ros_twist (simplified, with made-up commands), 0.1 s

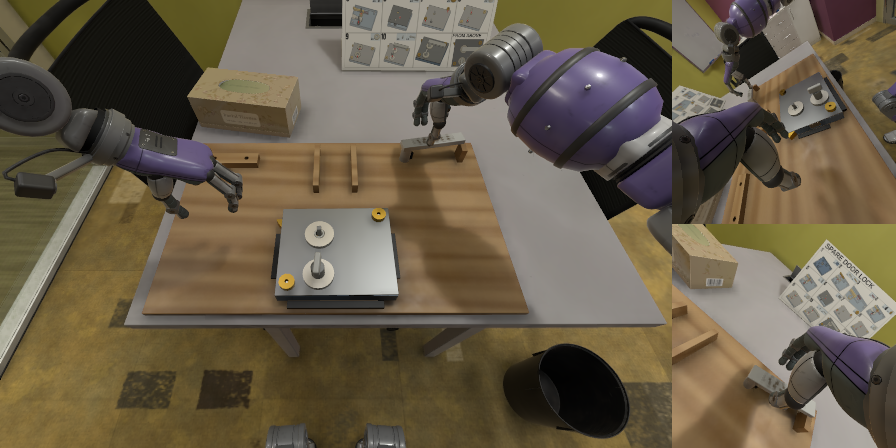R 660 -184 831, 0 0 -100, 98 18 0, 45, tips 15 17 125, 23 77 125, 6 76 126, -10 40 66. L 438 200 870, 0 0 -100, -26 97 0, 59, tips 15 -10 125, 24 -84 125, 7 -84 125, -10 -40 66. Base. Head 0 58. Camera 171 0 1246, 53 0 -85, 0 -100 0

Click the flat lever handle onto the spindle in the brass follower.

right_twist: {linear: {x: -0.010, y: 0.000, z: -0.050}, angular: {x: 0.00, y: 0.00, z: 0.00}}
right_gripper: {position: 0.045}
right_thumb: {thumb_x: 0.000, thumb_y: 0.000, thumb_z: 0.000}
right_index: {index_x: 0.000, index_y: 0.000, index_z: 0.000}
right_middle: {middle_x: 0.000, middle_y: 0.000, middle_z: 0.000}
right_ring: {ring_x: 0.000, ring_y: 0.000, ring_z: 0.000}
left_twist: {linear: {x: 0.000, y: 0.000, z: 0.000}, angular: {x: 0.00, y: 0.00, z: 0.00}}
left_gripper: {position: 0.059}
left_thumb: {thumb_x: 0.000, thumb_y: 0.000, thumb_z: 0.000}
left_index: {index_x: 0.000, index_y: 0.000, index_z: 0.000}
left_middle: {middle_x: 0.000, middle_y: 0.000, middle_z: 0.000}
left_ring: {ring_x: 0.000, ring_y: 0.000, ring_z: 0.000}
cmd_vel: {linear: {x: 0.000, y: 0.000}, angular: {z: 0.00}}
head: {pan: 0.00, tilt: 0.00}
